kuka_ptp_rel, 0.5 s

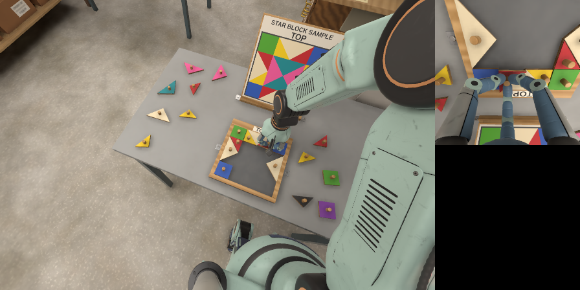R joints -22 32 120 -8 22 -29, 370 156 46, 0 -1 -100, 52 85 -1, 7, tips 0 -13 146, 9 5 146, -10 6 146. Torso joints 287. Base. Head 21 67. Camera 26 231 714, 37 14 -92, 36 -93 0

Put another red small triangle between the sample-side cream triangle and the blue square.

PTP_REL {A1 0.03, A2 1.51, A3 -0.57, A4 -0.36, A5 -0.93, A6 -0.65}
GRIP(0.0)
